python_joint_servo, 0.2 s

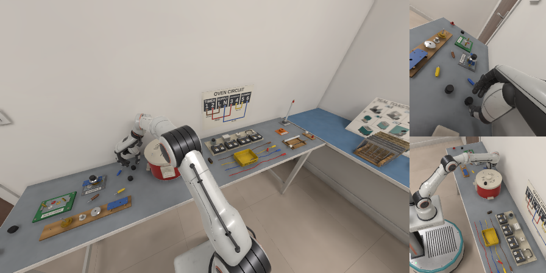R joints -16 43 68 21 67 -98, 709 319 49, -1 0 -100, 22 98 0, 33, tips 21 39 176, 34 93 178, 9 93 178, -14 57 94, -30 55 84. Torso joints 384. Camera 22 124 682, 73 -30 -61, -38 -92 0
arm.servo_j([-0.277, 0.756, 1.183, 0.374, 1.163, -1.717])
arm.gripper.move(0.033)
arm.move_thumb(0.021, 0.039, 0.176)
arm.move_index(0.034, 0.093, 0.178)
arm.move_middle(0.009, 0.093, 0.178)
arm.move_ring(-0.014, 0.057, 0.094)
arm.move_little(-0.030, 0.055, 0.084)
torso.move(0.384)

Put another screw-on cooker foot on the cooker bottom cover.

arm.servo_j([-0.280, 0.752, 1.199, 0.383, 1.150, -1.719])
arm.move_middle(0.009, 0.094, 0.178)
arm.move_little(-0.030, 0.056, 0.084)
